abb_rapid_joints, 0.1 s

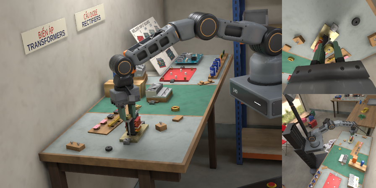R joints -6 63 47 0 69 85, 680 63 100, 0 -1 -100, 98 19 0, 27. Torso joints 501. Base. Camera 948 1360 644, -23 -91 -33, -95 28 -10
MoveAbsJ [-5.9,63.4,47.3,-0.4,69.5,85.0], vmax, fine, tool0;
g_MoveTo 26.7;
Set_torso [501.3];
Set_base [0.0,0.0,0.0];

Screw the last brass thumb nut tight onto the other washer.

MoveAbsJ [-6.0,63.1,47.9,-0.7,68.9,100.5], vmax, fine, tool0;
g_MoveTo 16.5;
